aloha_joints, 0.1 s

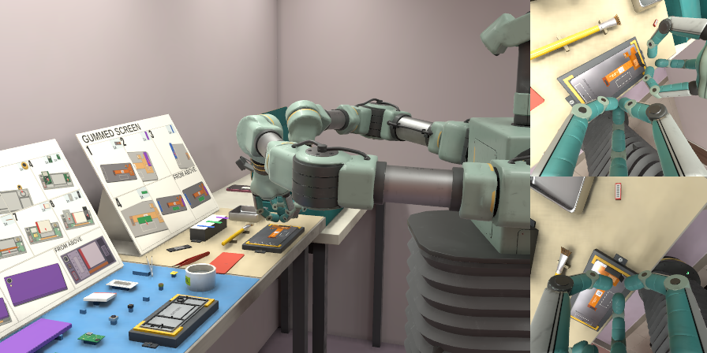R joints 98 59 -90 112 -128 111 32, 480 -318 43, 14 -3 -99, -95 27 -14, 20, tips 0 -18 132, 15 9 132, -16 9 133. L joints 92 -2 -82 68 -97 85 -59, 498 -198 76, -14 -51 -85, -17 -83 53, 3, tips 0 9 147, 8 -5 146, -8 -5 146. Torso joints 251. Camera 416 1206 458, 8 -98 -20, -100 -8 -1
[1.604, -0.037, -1.435, 1.185, -1.695, 1.483, -1.027, 0.02, 0.000, 0.009, 0.147, 0.008, -0.005, 0.146, -0.008, -0.005, 0.146, 1.702, 1.025, -1.567, 1.954, -2.231, 1.944, 0.565, 0.14, 0.000, -0.018, 0.132, 0.015, 0.009, 0.132, -0.016, 0.009, 0.133, 0.251]

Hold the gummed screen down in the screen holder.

[1.557, -0.123, -1.449, 1.063, -1.696, 1.440, -1.119, 0.02, 0.000, 0.009, 0.147, 0.008, -0.005, 0.147, -0.008, -0.005, 0.147, 1.702, 1.024, -1.566, 1.955, -2.231, 1.945, 0.565, 0.14, 0.000, -0.018, 0.133, 0.016, 0.009, 0.132, -0.016, 0.009, 0.133, 0.251]
